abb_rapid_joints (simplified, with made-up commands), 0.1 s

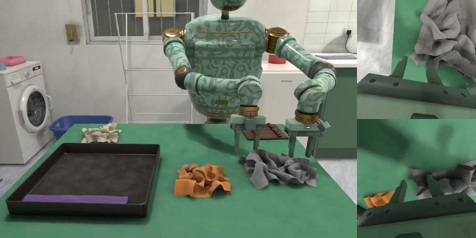R joints 74 -9 -66 53 74 -106 84, 595 52 41, 23 -1 -97, -6 100 -2, 52. L joints 76 29 -68 67 103 -110 -107, 599 230 36, 0 0 -100, 6 -100 0, 46. Torso joints 282. Base. Camera 1457 -118 479, -93 -7 -36, -7 100 -1
T_ROB_R: MoveAbsJ [73.7,-8.9,-65.6,52.6,74.5,-105.6,84.1], v10, fine, tool0;
T_ROB_R: g_MoveTo 52.3;
T_ROB_L: MoveAbsJ [75.8,29.3,-68.5,67.5,102.9,-109.7,-106.9], v10, fine, tool0;
T_ROB_L: g_MoveTo 46.4;
Set_torso [282.2];
Set_base [0.0,0.0,0.0];

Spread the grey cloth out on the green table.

T_ROB_R: MoveAbsJ [73.2,-9.0,-65.4,52.5,73.8,-105.0,86.7], v40, fine, tool0;
T_ROB_L: MoveAbsJ [75.3,28.9,-68.3,67.1,102.3,-109.4,-110.0], v40, fine, tool0;
Set_base [0.0,0.1,0.0];
